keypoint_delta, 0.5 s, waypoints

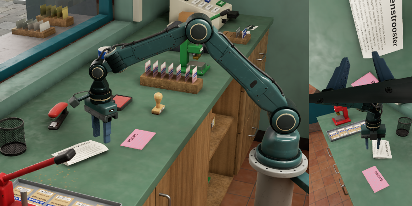R -158 750 1416, 0 100 0, -66 0 76, 45. Camera 1718, 0 41 91, 100 -1 0

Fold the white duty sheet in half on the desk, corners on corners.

R498529506474499530526499470
